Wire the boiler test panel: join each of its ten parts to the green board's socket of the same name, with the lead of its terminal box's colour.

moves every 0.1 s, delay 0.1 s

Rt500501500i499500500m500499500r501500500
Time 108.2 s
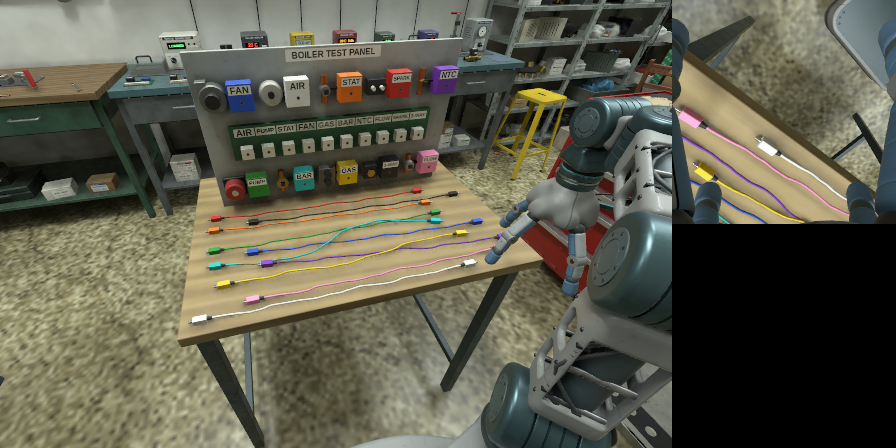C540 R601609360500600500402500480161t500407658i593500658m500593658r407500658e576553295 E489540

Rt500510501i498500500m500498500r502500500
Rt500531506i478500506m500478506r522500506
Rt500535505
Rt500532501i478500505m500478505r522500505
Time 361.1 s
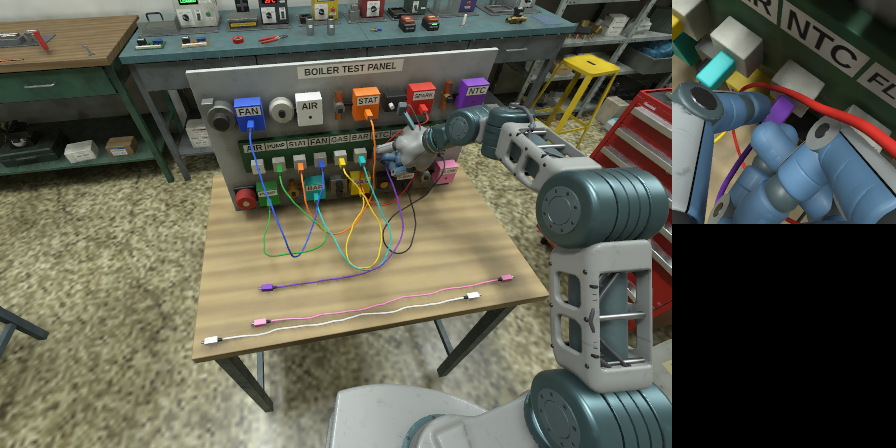C550 R537630417454572552588542520000t500474659i477500598m500485633r501500649e582569316 E509550

Rt500495498r503500499
Rt500486497r504500498
Rt500489495
Rt500484498r503500498
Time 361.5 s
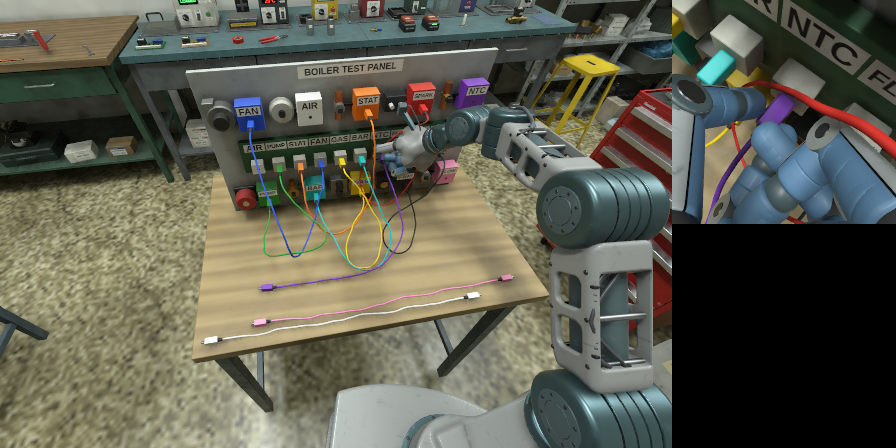C550 R537630417454572552588542519000t500466656i477500598m500485634r499500651e582569316 E509550

Rt500493501
Rt500499503
hold
Rt500504501
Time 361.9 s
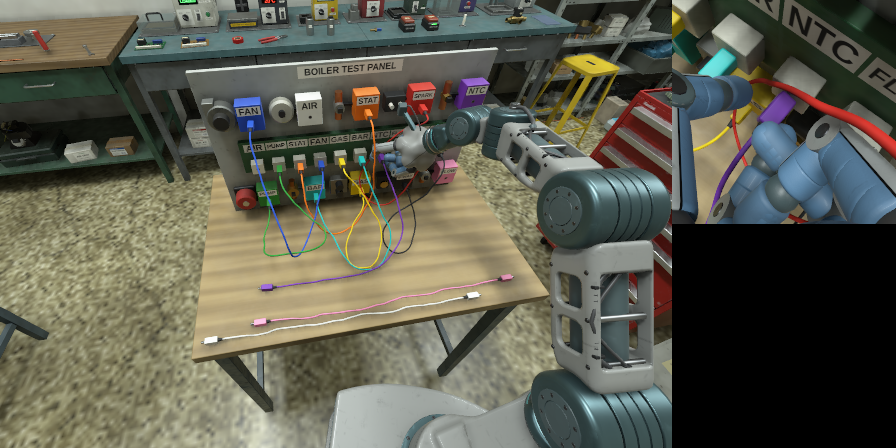C550 R537630417454572552588542519009t500458657i477500598m500485634r499500651e582569315 E509550

hold
hold
hold
R503493492
R505485482
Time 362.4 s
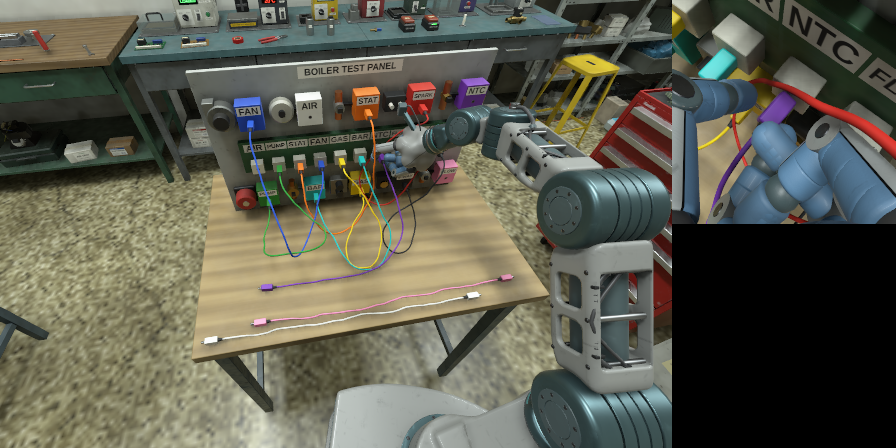C550 R537630416454572552588542519006t500461657i477500598m500485634r499500651e582569315 E509550

R507477467
R509475458
R508477451
R508481449
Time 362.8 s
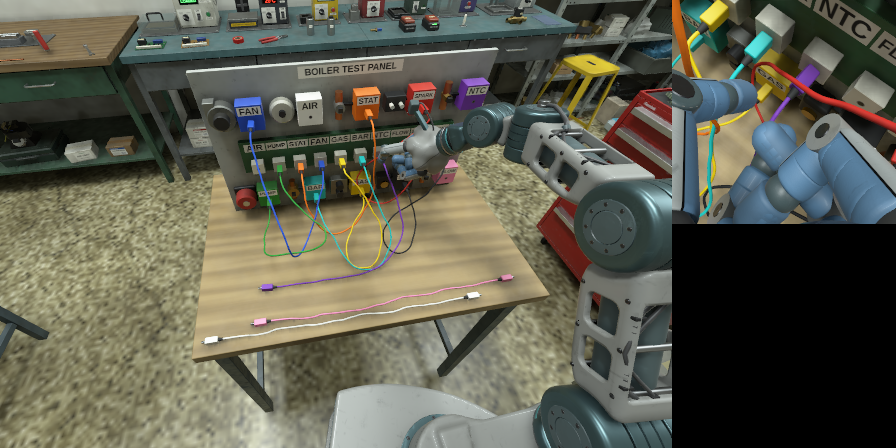C550 R541620402454572552588542520006t500461657i477500598m500486635r499500651e585562303 E509550

R514488451499502500500
R522495456499504500500
R527504463500510499500
R529510470500516498500
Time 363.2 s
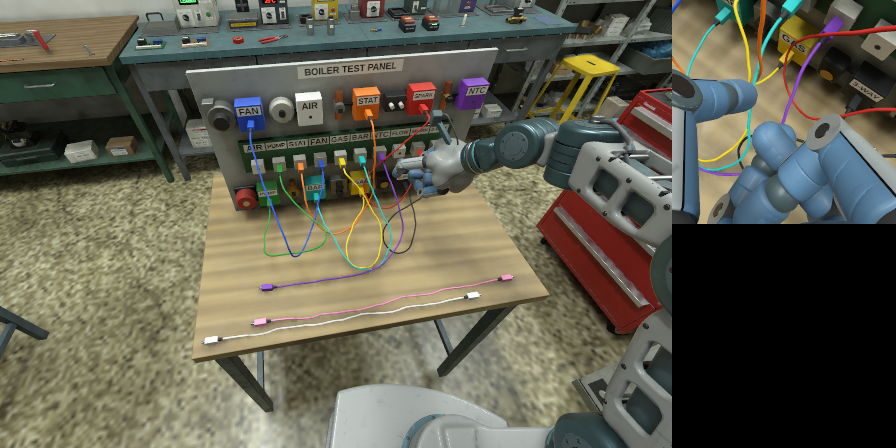C550 R548616383457572555589542515006t500461657i477500598m500486635r499500651e587555282 E509550

R529514475499518497500
R530516478499519497500e495497467
R531518480500519497500
R530517480500519497500
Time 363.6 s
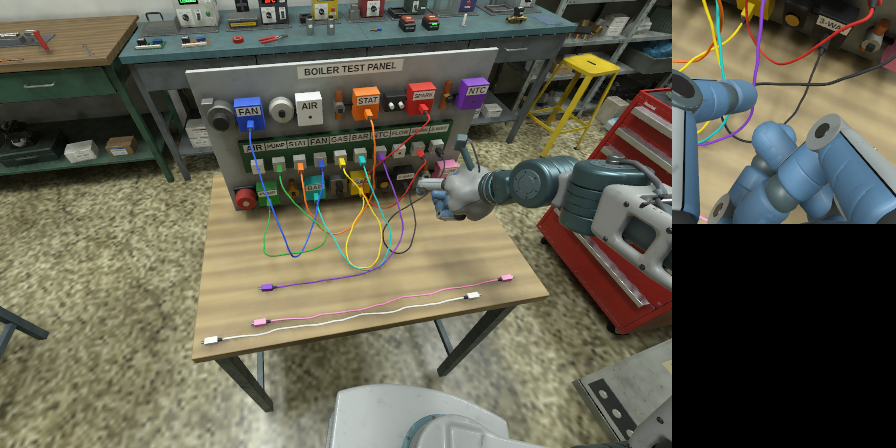C550 R561622372475573564592539491006t500461657i477500598m500486635r499500651e586552265 E509550

R530518482500519498500
R530519484499519498500
R529518483499519497500
R529518484499519497500
